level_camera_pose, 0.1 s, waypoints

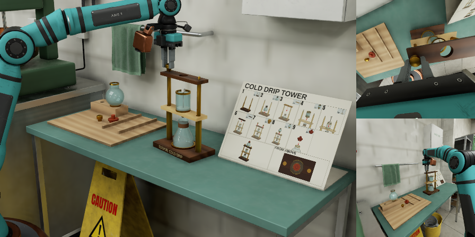R -38 361 1758, 0 100 0, 68 0 -74, 26. Camera 1466, 0 31 95, 100 0 0
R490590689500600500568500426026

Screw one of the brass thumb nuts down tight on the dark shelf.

R490590690500600500551500414000
